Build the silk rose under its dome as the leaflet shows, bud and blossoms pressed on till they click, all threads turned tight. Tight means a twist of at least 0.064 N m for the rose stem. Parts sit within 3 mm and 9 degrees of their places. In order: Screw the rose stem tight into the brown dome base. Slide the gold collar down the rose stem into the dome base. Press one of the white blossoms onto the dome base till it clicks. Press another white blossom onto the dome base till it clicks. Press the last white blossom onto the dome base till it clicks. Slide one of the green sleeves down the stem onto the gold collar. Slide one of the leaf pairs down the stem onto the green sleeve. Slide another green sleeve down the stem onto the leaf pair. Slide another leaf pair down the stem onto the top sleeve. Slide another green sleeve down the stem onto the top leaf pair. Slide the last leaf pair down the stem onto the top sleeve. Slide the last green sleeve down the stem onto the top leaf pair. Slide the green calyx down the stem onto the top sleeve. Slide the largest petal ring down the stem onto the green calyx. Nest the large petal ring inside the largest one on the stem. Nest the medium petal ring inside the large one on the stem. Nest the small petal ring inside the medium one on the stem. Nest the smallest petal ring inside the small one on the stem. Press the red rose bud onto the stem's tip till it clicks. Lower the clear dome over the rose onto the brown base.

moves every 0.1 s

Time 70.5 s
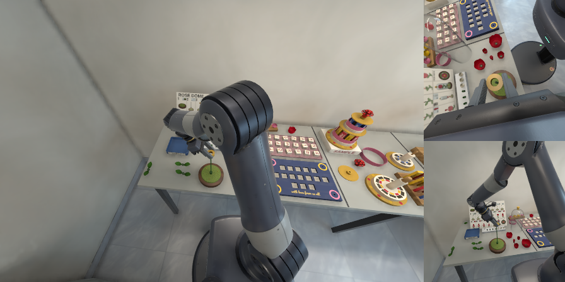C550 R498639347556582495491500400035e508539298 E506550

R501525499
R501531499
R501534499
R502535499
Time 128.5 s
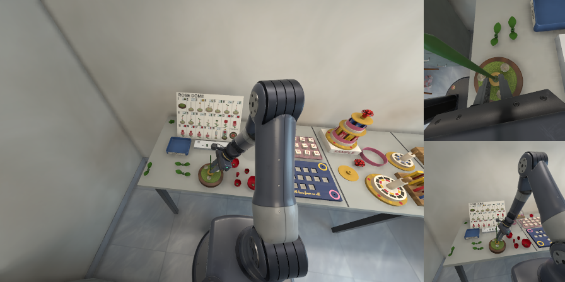C550 R498674347445583490483501599024e534547319 E506550

R519474492500501498500
R515483475501503496500
R510493458501505493500
R506498450501507491500
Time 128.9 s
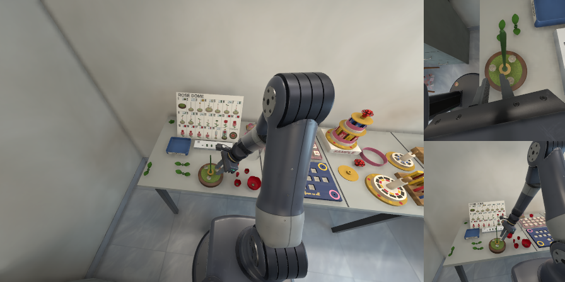C550 R505667337450586493488501599025e537538307 E506550

R500501451501508490500
R485506465500509488500
R469511480499509487500
R459513498499508488500
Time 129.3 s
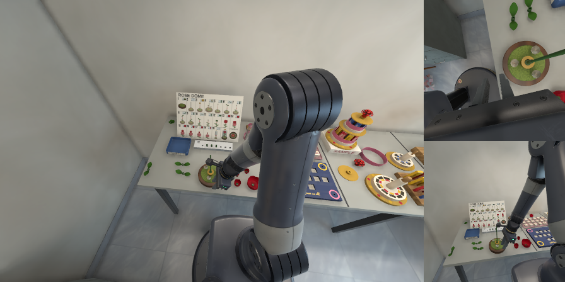C550 R498669322466594500501501600025e527533298 E506550

R457513511499507490500
R456513519499507491500
R457512522499508492500
R460512525499508492500
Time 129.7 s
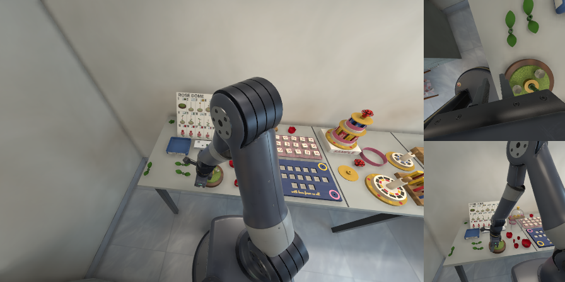C550 R479675329480598502511501599025e511540300 E506550

R461512527499507492500
R463511529499507492500
R465510531498507492500
R470508529498506493500
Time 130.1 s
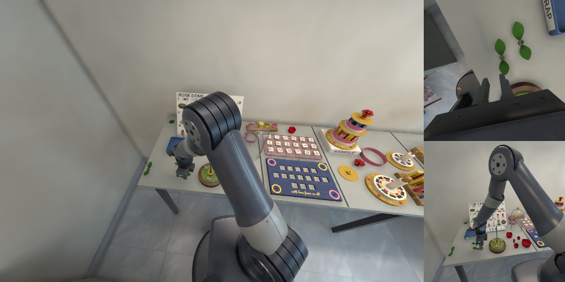C550 R462681341493600501522501598025e498551306 E506550

R476506524499505495500
R482505518500504496500
R488503512500503498500
R494501506500501499500
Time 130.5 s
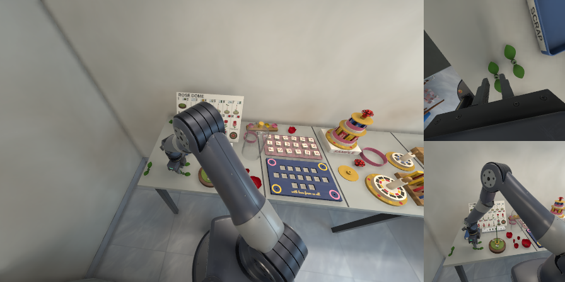C550 R454683349500600500527500596025e491559310 E506550

hold
hold
hold
hold
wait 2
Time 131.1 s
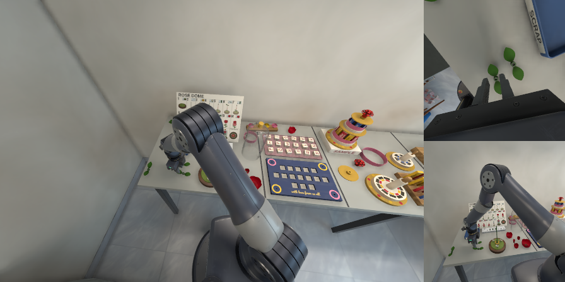C550 R453683350500600500528500596025e491559311 E506550

R507506498
R512513496
R511516496
R506515498
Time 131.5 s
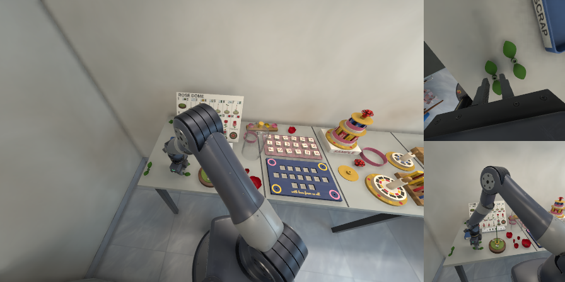C550 R456689349500600500527500596025e491561312 E506550

R503514498
R502511499
R501506499
hold
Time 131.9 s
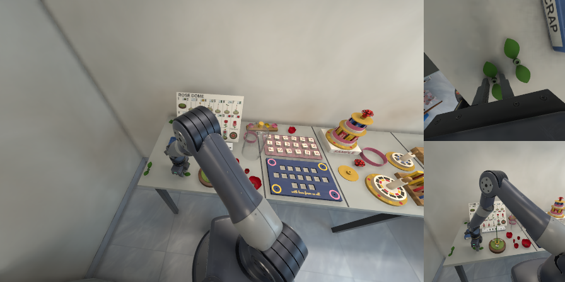C550 R457693349500600500528500596025e490564314 E506550

hold
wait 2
R501499500500500501497
hold
R501500499500500500497
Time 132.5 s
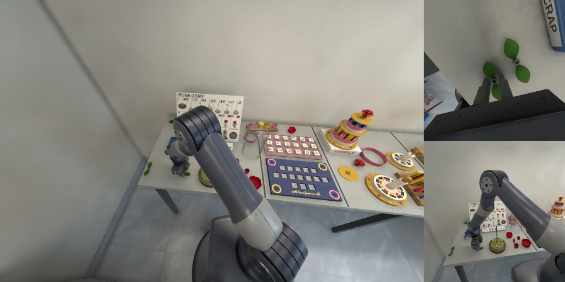C550 R457693349499600500528500596019e490564314 E506550

hold
R501499499500500500497
hold
R501499500500500500497
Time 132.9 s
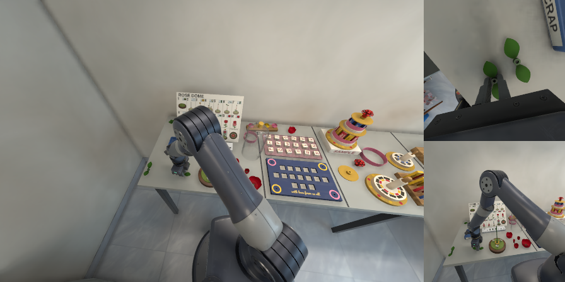C550 R457693349500600500528500596013e490564314 E506550

hold
R500499499500500500497
R500499499
hold
R501500500500500500496
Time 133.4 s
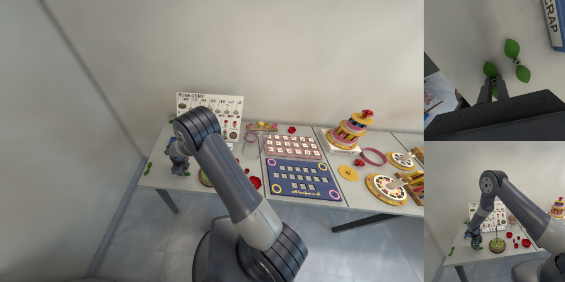C550 R457693349500600500528500596012e490564314 E506550

R501500500500500500509
hold
hold
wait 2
R501489499
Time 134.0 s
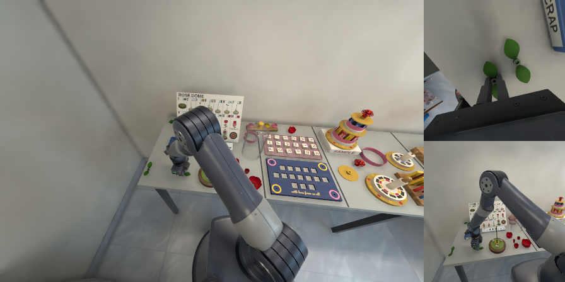C550 R457693349500600499528501596013e490564314 E506550

R502477500
R505467501
R510460503
R514456504500499500500
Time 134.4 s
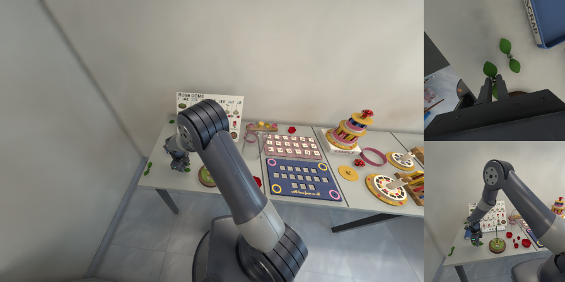C550 R459680350500600500528500596013e495555310 E506550

R518453505
R519452507500499500500
R519453507
R520453507500499500500
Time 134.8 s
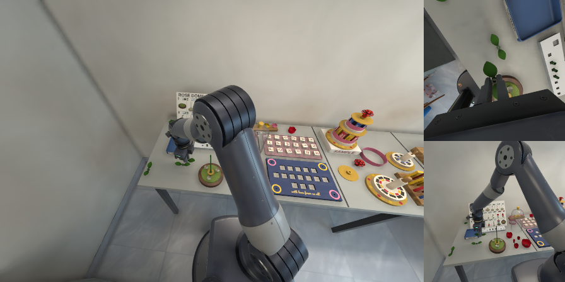C550 R466659353499600500526500596013e506543303 E506550

R521454507
R524456508500499500500
R528458509
R536470510500499499500
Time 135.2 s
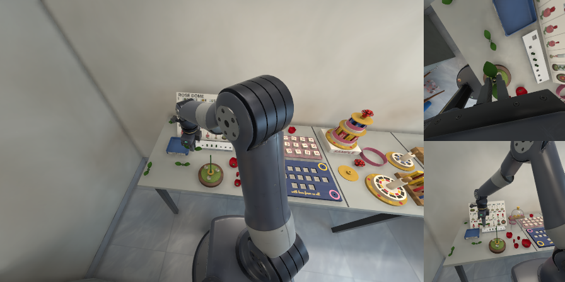C550 R476640357499600500525500597013e516536296 E506550

R541482509500499499500
R539492498500499500500
R531498485500499500500
R521500482499499500500
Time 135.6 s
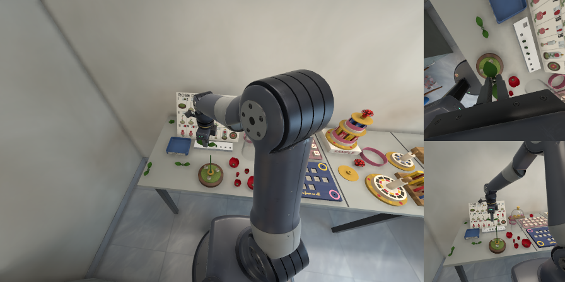C550 R492635357499600500523500597013e524531292 E506550

R512500485
R505500491
hold
hold
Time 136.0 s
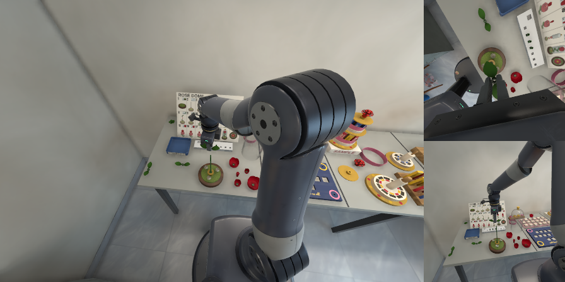C550 R495635353499600499523501597013e526530289 E506550

hold
hold
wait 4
R503500491
R504501483
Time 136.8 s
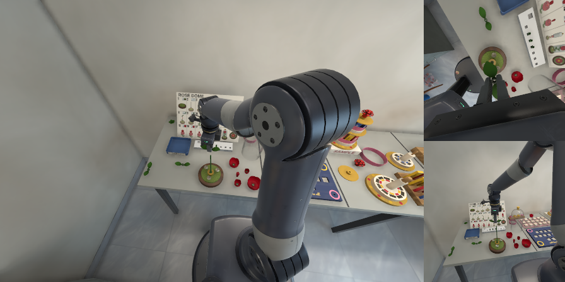C550 R496635350499600499523501597013e527530288 E506550

R503504485
R502507492
R501507497
R501507499
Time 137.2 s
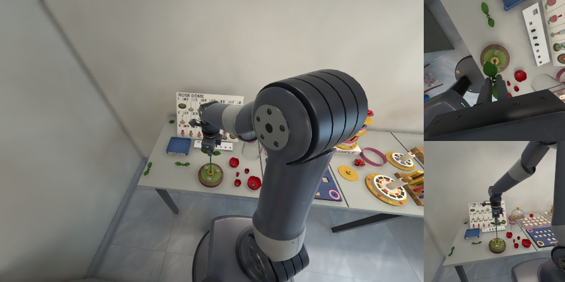C550 R496638347499600499523501597013e527529286 E506550

R501507499
R501506499
R500506500
R500505500
